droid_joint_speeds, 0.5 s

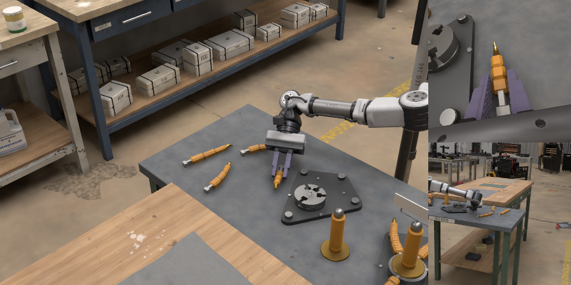R joints 13 86 101 88 146 99 -110, 729 -440 884, 82 11 -56, 14 -99 0, 21. Torso joints 633. Base. Camera 1889 -35 1875, -72 -38 -58, -43 90 -6

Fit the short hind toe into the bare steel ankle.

[0.15, 0.32, -0.33, -0.31, -1.06, 0.11, -0.02, 0.85, -0.001, 0.000, 0.000, 0.000]
